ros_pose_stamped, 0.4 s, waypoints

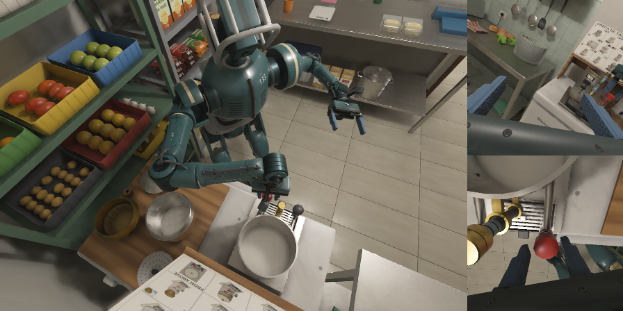R 467 -129 179, -2 1 -100, -60 -80 0, 45. L 403 287 207, 86 -51 -7, -48 -84 25, 110. Base. Camera 661 -325 863, -49 21 -84, 48 88 -6
right_pose: {position: {x: 0.4670, y: -0.1295, z: 0.1794}, orientation: {x: -0.949, y: 0.314, z: 0.009, w: 0.001}}
right_gripper: {position: 0.0454}
left_pose: {position: {x: 0.4035, y: 0.2865, z: 0.2073}, orientation: {x: 0.724, y: -0.101, z: 0.630, w: 0.262}}
left_gripper: {position: 0.1100}
base: {forward: 0.0000, left: 0.0000, turn_left: 0.000}

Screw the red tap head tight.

right_pose: {position: {x: 0.4671, y: -0.1295, z: 0.1795}, orientation: {x: -0.964, y: 0.266, z: 0.009, w: 0.000}}
right_gripper: {position: 0.0224}
left_pose: {position: {x: 0.4034, y: 0.2864, z: 0.2074}, orientation: {x: 0.724, y: -0.101, z: 0.630, w: 0.262}}
